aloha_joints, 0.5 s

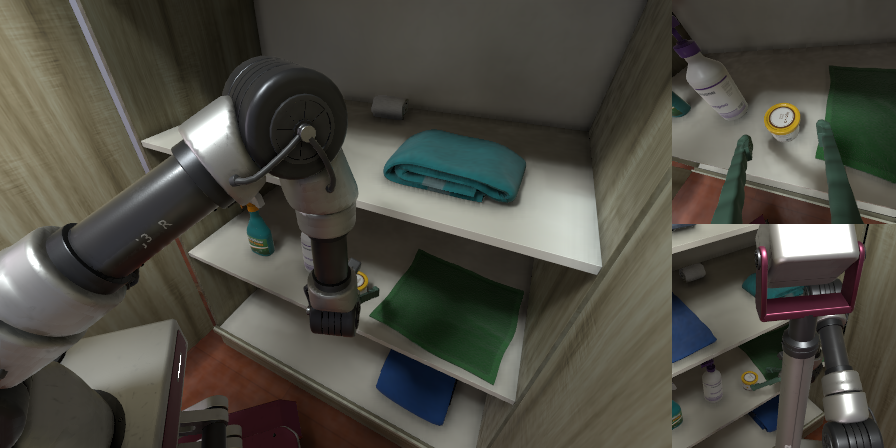R joints -15 58 -2 121 129 50 1, 514 275 76, 33 69 -65, 90 -43 1, 96. Torso joints 8. Camera 356 -238 693, 19 77 -61, 96 -26 -4
[-0.265, 1.005, -0.032, 2.114, 2.251, 0.881, 0.013, 1.00, 0.008]

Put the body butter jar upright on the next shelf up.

[-0.301, 1.045, -0.034, 2.062, 2.278, 0.875, 0.027, 1.00, 0.008]
